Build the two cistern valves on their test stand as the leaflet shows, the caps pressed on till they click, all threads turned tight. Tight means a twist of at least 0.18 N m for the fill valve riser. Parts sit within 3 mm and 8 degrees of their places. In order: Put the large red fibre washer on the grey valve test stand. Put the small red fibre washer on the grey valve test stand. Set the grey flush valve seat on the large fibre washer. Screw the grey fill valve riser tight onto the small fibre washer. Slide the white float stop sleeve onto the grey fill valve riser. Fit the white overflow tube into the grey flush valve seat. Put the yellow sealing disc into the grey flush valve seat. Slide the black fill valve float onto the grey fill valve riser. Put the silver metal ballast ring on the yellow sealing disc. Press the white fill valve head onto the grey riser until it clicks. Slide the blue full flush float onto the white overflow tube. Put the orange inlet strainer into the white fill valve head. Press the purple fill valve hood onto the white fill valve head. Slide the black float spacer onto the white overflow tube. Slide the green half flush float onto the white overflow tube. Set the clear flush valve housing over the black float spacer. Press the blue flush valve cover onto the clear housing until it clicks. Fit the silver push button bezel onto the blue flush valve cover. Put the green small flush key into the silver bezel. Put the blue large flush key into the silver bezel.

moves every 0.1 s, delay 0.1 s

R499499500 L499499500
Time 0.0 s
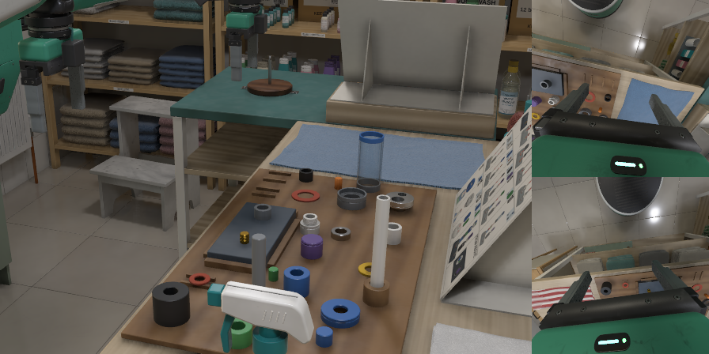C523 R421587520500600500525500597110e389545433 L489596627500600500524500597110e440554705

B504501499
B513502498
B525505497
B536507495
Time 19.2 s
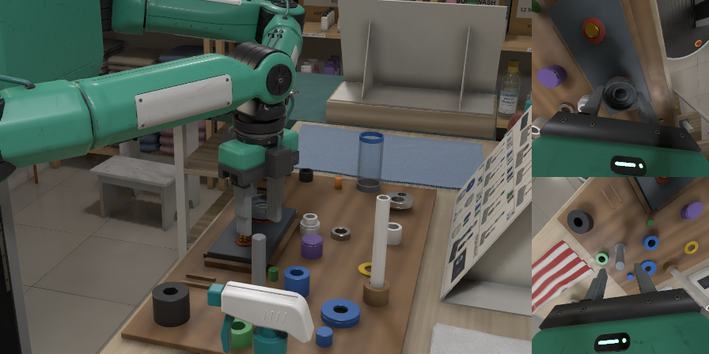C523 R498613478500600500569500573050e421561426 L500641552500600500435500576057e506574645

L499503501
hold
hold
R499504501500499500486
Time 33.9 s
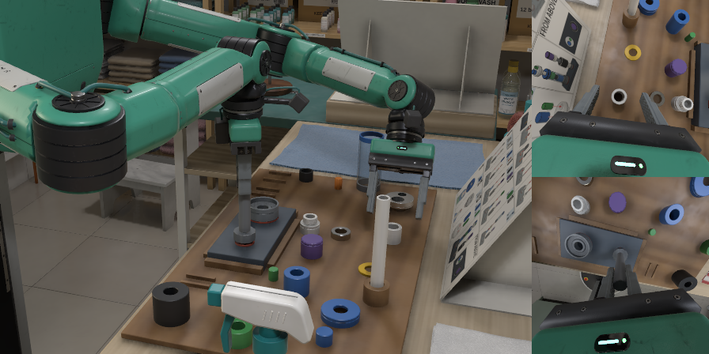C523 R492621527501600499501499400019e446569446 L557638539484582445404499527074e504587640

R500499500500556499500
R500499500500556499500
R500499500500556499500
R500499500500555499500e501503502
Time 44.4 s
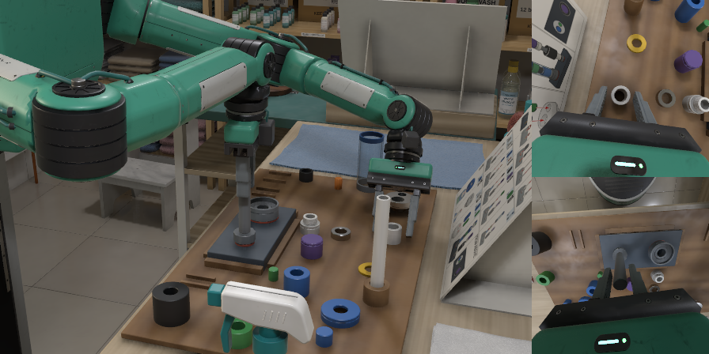C523 R493621527499600501518499598031e446566446 L557647540484582445404499527048e503591639

R498499500500500500469
hold
hold
hold
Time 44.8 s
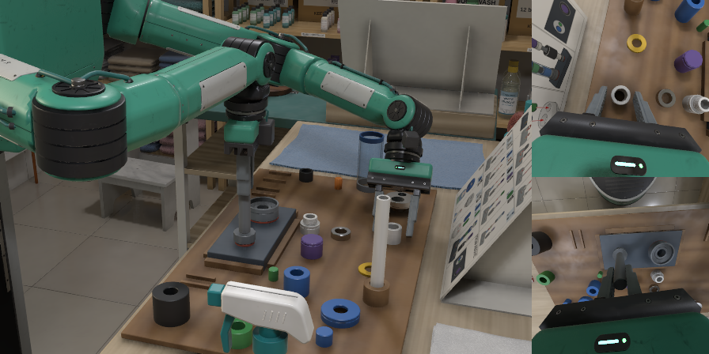C523 R492621527499600501518500598019e446566446 L557647540484582445404499527048e503591639

R499499500500504500500
R499500500500518500500
R499500500500535500500
R499500500500547500500
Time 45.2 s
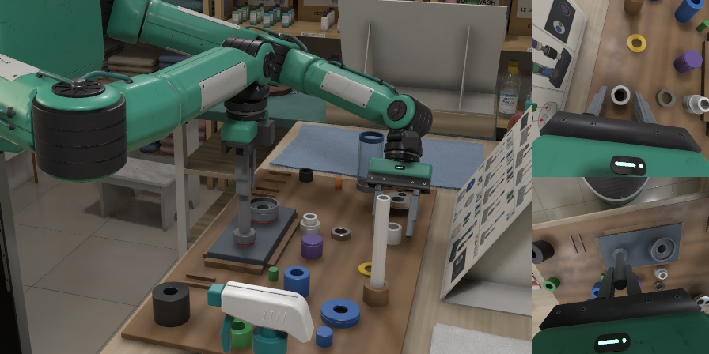C523 R492621527499600501534500594019e446566446 L557647540484582445404499527048e503591639

R499500500500553500500e499502499
R499500500500556500500
R499500500500557499500
R499500500500557499500
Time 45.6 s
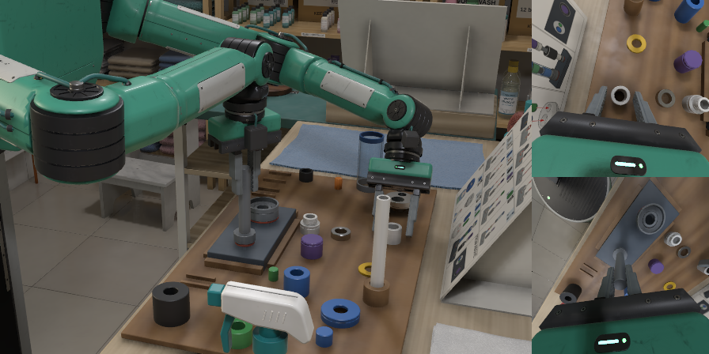C523 R492621527500600501590500543019e446566446 L557647540484582445404499527048e503591639

R499500500500556499500
R499499501500556499500e501501501
R499499501500557499500
R499499501500557499500
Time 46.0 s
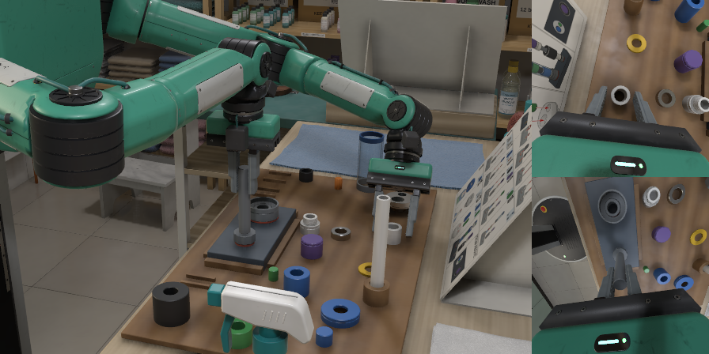C523 R492621527501600501593499464019e446568446 L557647539484582445404499527048e503591639

R499499501500556499500
R499499501500556499500
R499499501500557499500
R499499501500557499500
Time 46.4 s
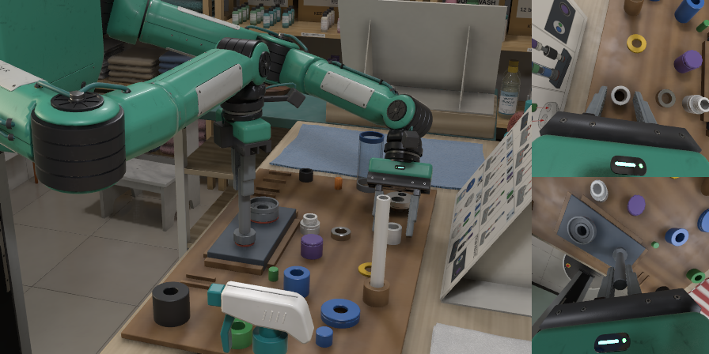C523 R492621527501600500537499407019e446569446 L557647540484582445404499527048e503591639

R500499501500556499500e501502501
R500499501500556499500
R500499501500557499500
R500499500500557500500
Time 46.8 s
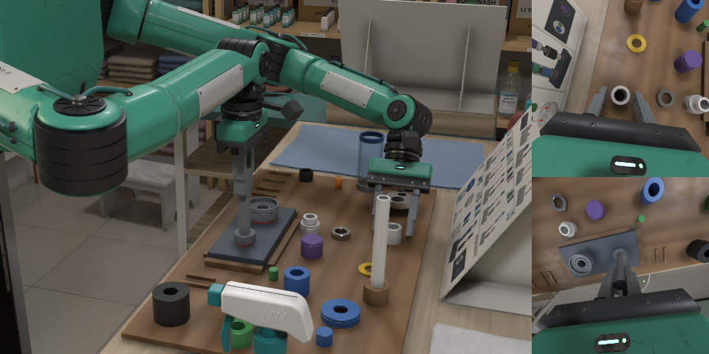C523 R492621527501600499457499410019e446570447 L557647540484582445404499527048e503591639

R500499500500555500500
R500499500499547500500
R500499500500538500500
R500499500500528500500
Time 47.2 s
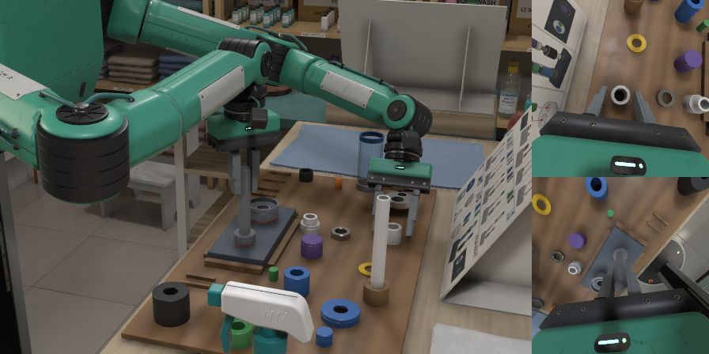C523 R492621528500600499406499467019e447573448 L557647540484582445404499527048e503591639

R499499500500520500500
R499499500499511500500
hold
hold
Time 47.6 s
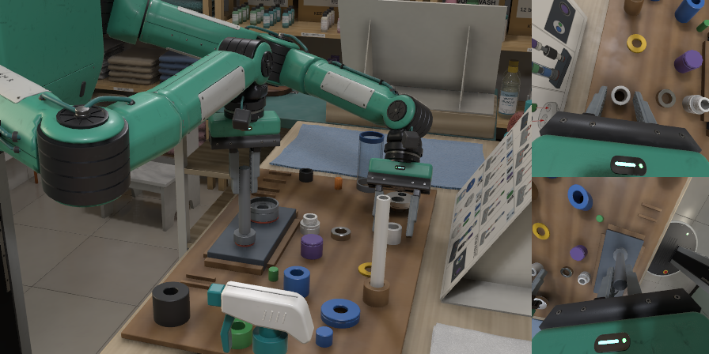C523 R492621527500600498401500484019e447574448 L557647539484582445404499527048e503591639

R499499501500501500517 L499499501500500500460
L499499500500500500460
L499499500500500500464
hold
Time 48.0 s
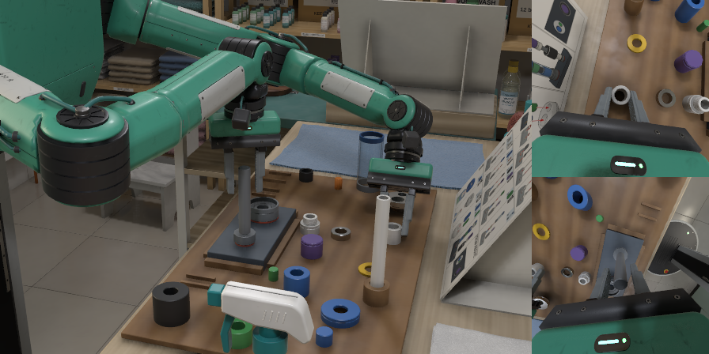C523 R492621528500600499401500484036e447574448 L557647539484582445404499527030e503591639

R499497500
R499489500
R499478500
R499467500e503482501
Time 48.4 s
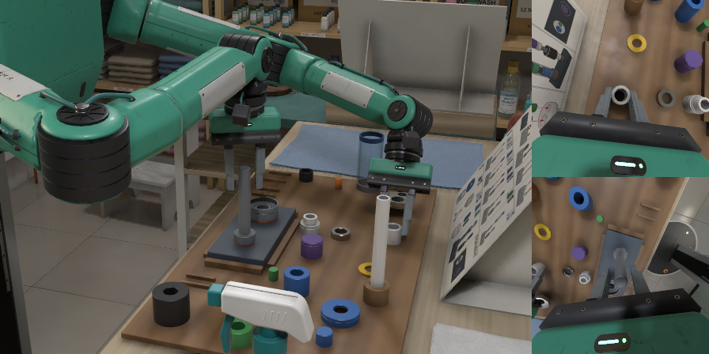C523 R492619528500600498401500484036e447573448 L557647539484582445404499527030e503591639

R502461498500498500500e504477502 L499497501
R514463489500491500500 L498490500
R528470479500482500500 L494480499500502500500
R541477469500475500500 L481468496500507500500e504484503
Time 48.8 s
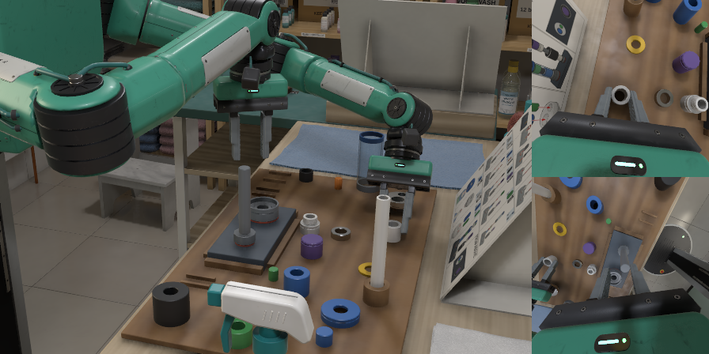C523 R496604525500600499403500476036e448564448 L556645539484582445404499527030e503591639

R548483464500471500500 L466461494500513500500
R552487462500470500500 L454457492500519500500
R553490461500469499500 L446458491500522500500
R554494460500468499500 L443459491500523501500
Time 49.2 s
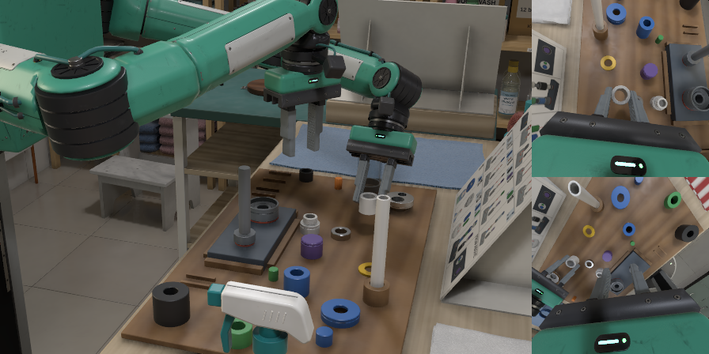C523 R517597510499600499421499439036e449560448 L542629536474582450412500547030e505585642

R553499461500469499500 L442461491500523501500
R548505465500472499500 L441463490501524501500e504485485
R540510470500476499500 L440465490500525501500e504485482
R525514480499484499500 L439466490500525500500
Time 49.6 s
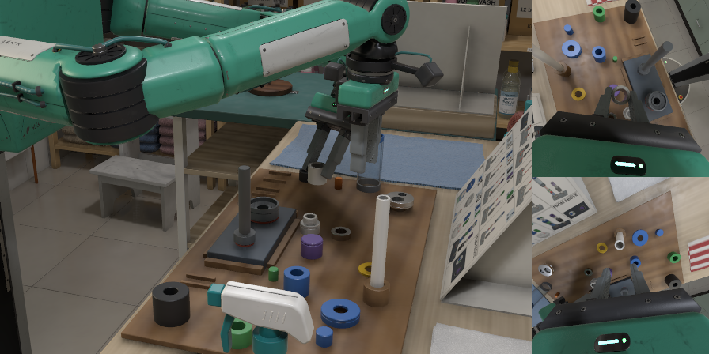C523 R538598494499600500454500411036e454557455 L519613532458582461432500573030e506579640

R511515491499493499500 L439470491500525500500
R503510498 L445478492500522501500
L456488494500518501500
L473500497500511501500
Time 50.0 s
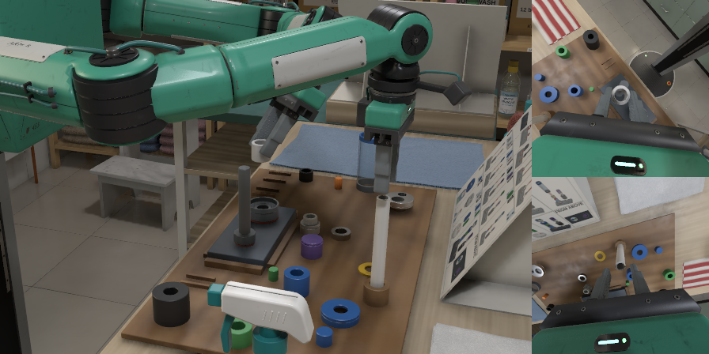C523 R543603490499600500463500407036e456559459 L496603528448582477459500591030e507575632

L487508499500505500500
L496508501500502500500
hold
R498499501 L499499501500500500500
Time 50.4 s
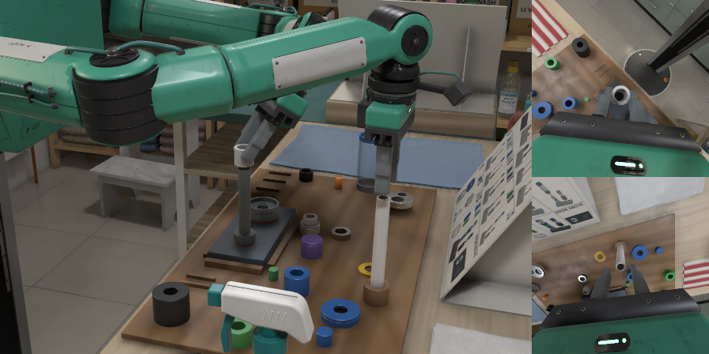C523 R543603491499600500463500407036e456559459 L491605527446582481466500594030e507576629

hold
hold
L499500500
L500501500
L499503501
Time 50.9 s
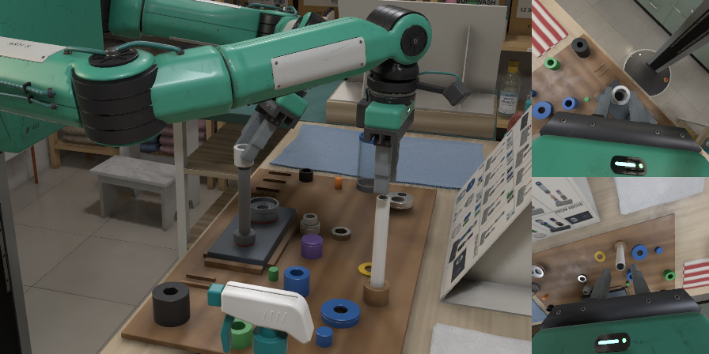C523 R543603490500600500463500407036e456559459 L491605527446582481466500594030e507577629

L499505501
L499505501
L499505501
hold
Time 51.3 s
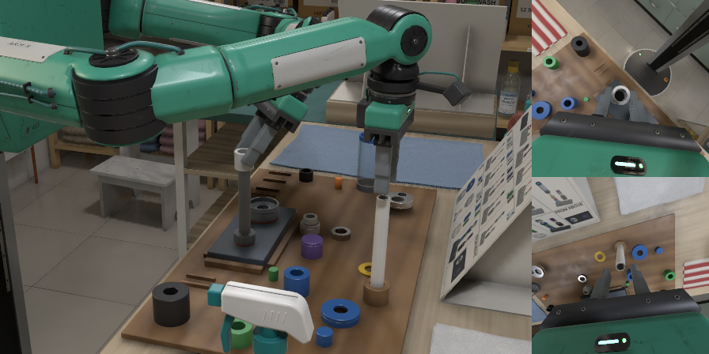C523 R543603491500600500463500407036e456559459 L491607527446582481466500594030e506578629

hold
hold
R499503501 L499504500
R499509501500499500500 L499511500
